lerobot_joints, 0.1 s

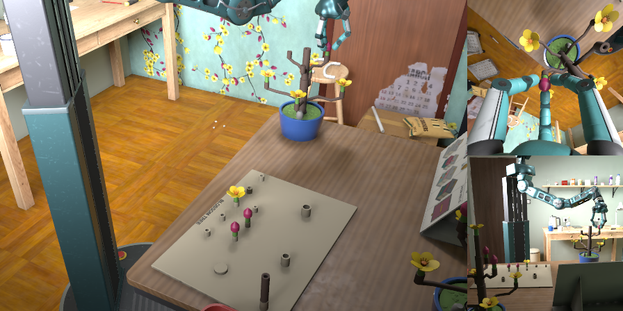R joints -26 59 56 -28 -85 -138, 652 225 302, 1 0 -100, -94 35 -1, 23, tips 0 -20 151, 16 9 151, -17 10 151. Torso joints 725. Base. Camera 248 -1156 824, 7 83 -55, 100 -8 0
{"j1.pos": -26.3, "j2.pos": 59.1, "j3.pos": 55.8, "j4.pos": -28.1, "j5.pos": -85.3, "j6.pos": -138.3, "grip.pos": 15, "thumb_x.pos": 0.0, "thumb_y.pos": -20.3, "thumb_z.pos": 150.8, "index_x.pos": 16.4, "index_y.pos": 9.5, "index_z.pos": 150.8, "middle_x.pos": -17.2, "middle_y.pos": 9.9, "middle_z.pos": 150.9, "t1.pos": 725.4, "forward.pos": 0.0, "left.pos": 0.0, "turn_left.pos": 0.0}

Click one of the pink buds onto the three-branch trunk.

{"j1.pos": -26.3, "j2.pos": 59.6, "j3.pos": 56.3, "j4.pos": -28.0, "j5.pos": -86.2, "j6.pos": -138.8, "grip.pos": 16, "thumb_x.pos": 0.0, "thumb_y.pos": -20.3, "thumb_z.pos": 150.8, "index_x.pos": 16.3, "index_y.pos": 9.6, "index_z.pos": 150.8, "middle_x.pos": -16.7, "middle_y.pos": 10.0, "middle_z.pos": 150.9, "t1.pos": 725.4, "forward.pos": 0.0, "left.pos": 0.0, "turn_left.pos": 0.0}
